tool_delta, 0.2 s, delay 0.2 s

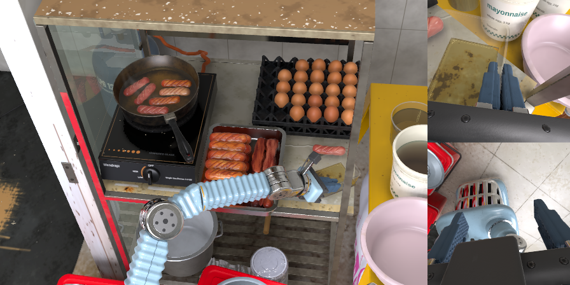R 202 1242 468, 0 100 0, 58 0 -81, 94. L 233 1463 1056, 75 57 34, 41 0 -91, 7. Camera 1518, -6 76 64, 100 7 0

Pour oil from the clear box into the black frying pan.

R500500500500500500500 L526500481501500499493
